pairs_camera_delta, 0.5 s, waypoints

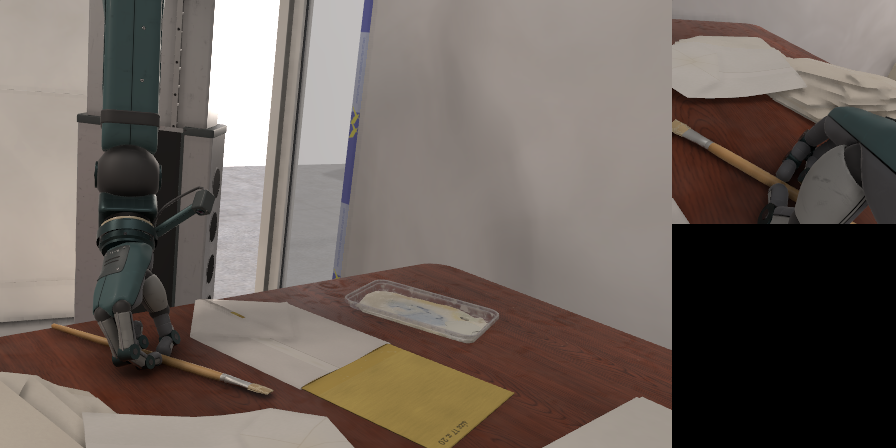R -187 152 711, 37 92 9, -27 20 -94, 1, tips 18 32 106, 20 52 107, 6 44 70. Camera 1072, 11 -97 -24

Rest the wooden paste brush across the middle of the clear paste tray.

position x=+0 y=-5 z=-1 grip=-1 thumb thumb_x=+0 thumb_y=+3 thumb_z=-1 index index_x=+1 index_y=-6 index_z=-3 middle middle_x=+0 middle_y=+0 middle_z=-6
